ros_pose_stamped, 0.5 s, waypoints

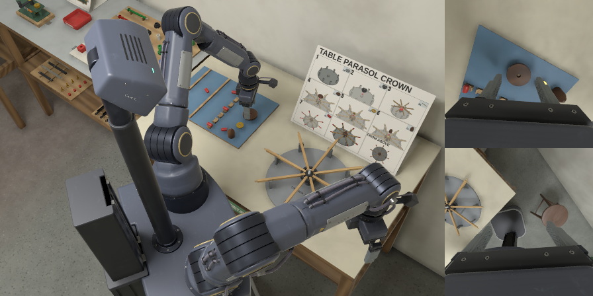R 403 -261 332, 0 0 -100, -15 -99 0, 110. L 402 446 55, 0 0 -100, -59 -81 0, 68. Base. Camera 3 -648 1364, 15 59 -80, 94 -34 -8
right_pose: {position: {x: 0.4034, y: -0.2611, z: 0.3317}, orientation: {x: -0.997, y: 0.077, z: 0.000, w: 0.002}}
right_gripper: {position: 0.1100}
left_pose: {position: {x: 0.4024, y: 0.4463, z: 0.0553}, orientation: {x: -0.950, y: 0.312, z: 0.002, w: 0.001}}
left_gripper: {position: 0.0682}
base: {forward: 0.0000, left: 0.0000, turn_left: 0.000}

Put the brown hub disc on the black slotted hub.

right_pose: {position: {x: 0.4036, y: -0.2609, z: 0.3316}, orientation: {x: -0.997, y: 0.077, z: 0.000, w: 0.002}}
left_pose: {position: {x: 0.4026, y: 0.4467, z: 0.0295}, orientation: {x: -0.950, y: 0.312, z: 0.002, w: 0.000}}
